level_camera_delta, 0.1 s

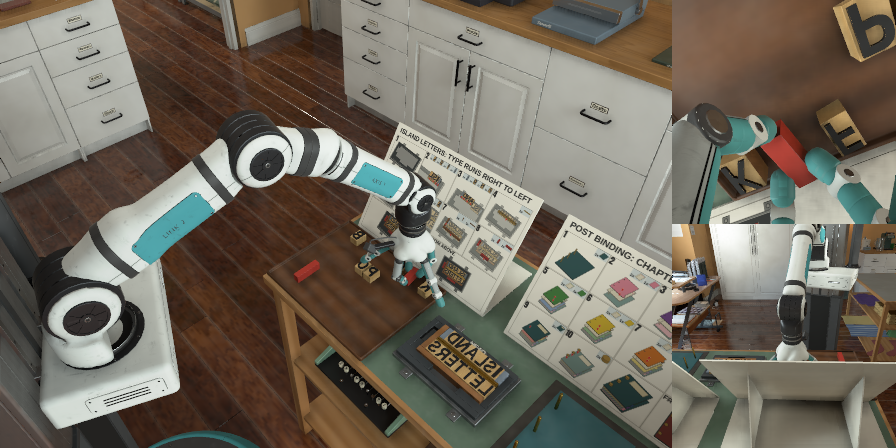R 125 1014 901, 0 100 0, 65 0 76, 30, tips 0 -22 147, 109 -35 133, 14 18 147, -15 19 147, -108 -35 133. Base. Camera 1057, -3 68 73, 100 5 0

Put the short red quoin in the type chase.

R496481493500500500485t500502499i496501502m497498499r503498499l500500500 B500500500
